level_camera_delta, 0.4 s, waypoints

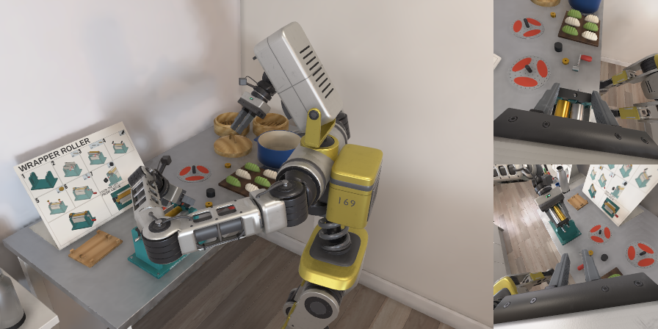R -37 615 1275, -60 71 -38, -53 1 84, 24. L -208 778 1102, 42 70 57, 80 0 -59, 59. Base. Camera 1794, 0 51 86, 100 1 0

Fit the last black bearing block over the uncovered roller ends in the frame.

R500500500500500500500 L500510501499500500490
